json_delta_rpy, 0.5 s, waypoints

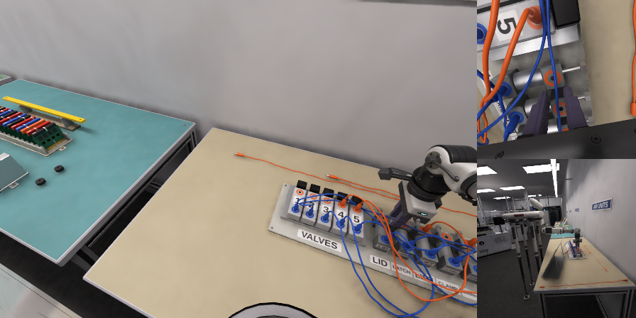R 712 -246 62, 0 0 -100, 100 1 0, 21. Base. Camera 246 32 592, 67 29 -69, 39 -92 0

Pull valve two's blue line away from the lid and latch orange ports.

{"arm": {"position": {"x": 0.0, "y": -0.1, "z": 0.2}, "grip": 0.00}, "base": {"forward": -0.1, "left": 0.0, "turn_left": 0.0}}
